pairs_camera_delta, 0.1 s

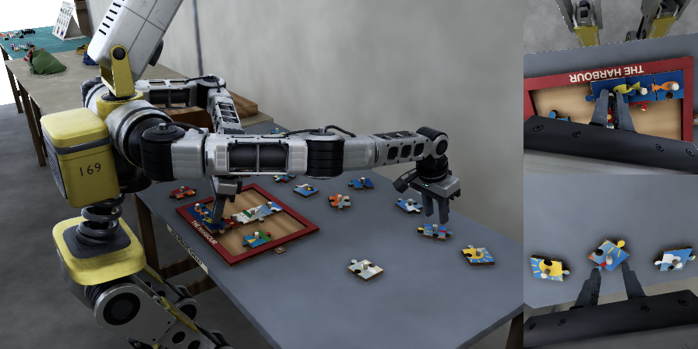R 422 97 1194, 26 80 54, -52 -36 78, 34. L -115 108 1251, -21 90 38, -21 -43 88, 10. Base. Camera 1486, -4 -90 -44

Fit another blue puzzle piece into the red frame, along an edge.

R: position x=+2 y=+15 z=+6 | L: position x=+2 y=+0 z=+2 rotation rx=-0.5 ry=-0.4 rz=-0.2 grip=-10
